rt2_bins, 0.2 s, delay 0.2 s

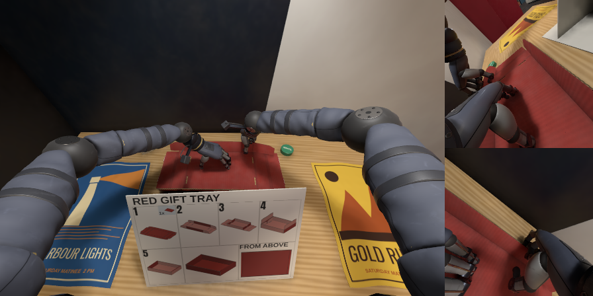R 652 -98 836, -21 0 -98, 98 -2 -21, 27, tips 16 20 106, 16 79 109, 6 44 75, -10 40 66, -21 39 60. L 567 34 816, 1 -2 -100, -2 100 -2, 96, tips 16 8 123, 21 -106 124, 6 -106 126, -13 -107 122, -28 -104 102. Base. Head 0 49. Camera 126 1 1440, 66 0 -75, 0 -100 0

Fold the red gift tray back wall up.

0 123 128 128 128 128 128 228 128 128 128 128 127 128 128 128 128 128 128 128 128 128 128 128 128 128 128 128 128 0 128 128 128 128 128 128 127 127 128 128 128 128 128 128 128 128 128 128 128 128
